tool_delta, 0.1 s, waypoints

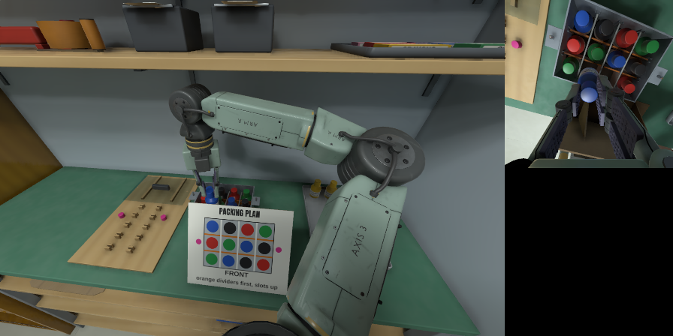R -125 357 375, 0 100 0, 98 0 22, 22. Base. Camera 527, 0 60 80, 100 0 0

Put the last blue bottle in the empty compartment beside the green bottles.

R500500550500500500494 B500499500
